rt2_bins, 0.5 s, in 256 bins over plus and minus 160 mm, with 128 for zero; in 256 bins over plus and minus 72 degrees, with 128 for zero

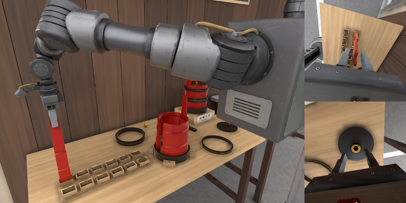R 498 -468 76, -1 0 -100, -1 -100 0, 54. L 566 572 307, 0 0 -100, 100 -1 0, 35. Base. Camera -191 620 631, 78 -52 -35, -56 -83 0

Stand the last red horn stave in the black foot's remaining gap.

0 128 128 128 128 128 128 130 128 127 122 128 128 128 191 128 128 128
